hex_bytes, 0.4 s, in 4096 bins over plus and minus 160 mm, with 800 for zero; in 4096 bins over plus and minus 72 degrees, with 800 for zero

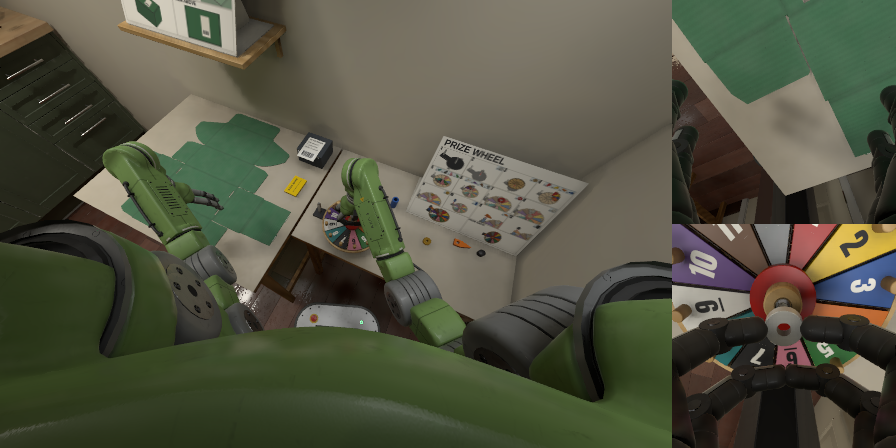R 61 698 347, 0 100 0, 100 0 -6, 19, tips 18 -17 130, 18 18 130, -18 7 130, -18 -5 129. L -455 646 340, 0 100 0, 81 0 58, 126, tips 18 74 147, 18 -74 147, -18 -74 147, -18 74 147. Base. Camera 793, 0 90 43, 100 0 0

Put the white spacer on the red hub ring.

7F37F487E81A80B801F70800800800800800800800800800800800800800800800800800800000800800800800800800800800800800800800800800800
